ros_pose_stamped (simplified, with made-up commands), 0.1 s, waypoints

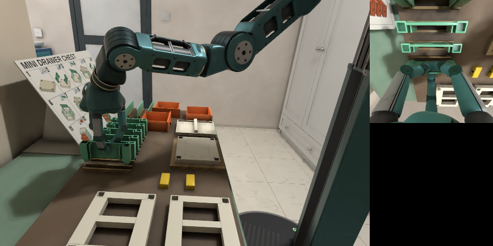R 497 398 82, 1 1 -100, -99 14 -1, 0, tips 0 -6 151, 5 3 151, -10 6 153. Base. Camera 138 769 345, 35 -86 -38, -92 -40 5
pose: {position: {x: 0.4966, y: 0.3979, z: 0.0825}, orientation: {x: -0.657, y: 0.754, z: 0.001, w: 0.005}}
gripper: {position: 0.0000}
thumb: {thumb_x: 0.0000, thumb_y: -0.0060, thumb_z: 0.1511}
index: {index_x: 0.0055, index_y: 0.0032, index_z: 0.1508}
middle: {middle_x: -0.0099, middle_y: 0.0057, middle_z: 0.1526}
base: {forward: 0.0000, left: 0.0000, turn_left: 0.000}

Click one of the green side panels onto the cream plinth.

pose: {position: {x: 0.4938, y: 0.3926, z: 0.1283}, orientation: {x: -0.657, y: 0.754, z: 0.001, w: 0.004}}
gripper: {position: 0.0298}
thumb: {thumb_x: 0.0000, thumb_y: 0.0170, thumb_z: 0.1347}
index: {index_x: -0.0234, index_y: -0.0138, index_z: 0.1258}
middle: {middle_x: 0.0227, middle_y: -0.0135, middle_z: 0.1244}
base: {forward: 0.0002, left: 0.0000, turn_left: 0.000}
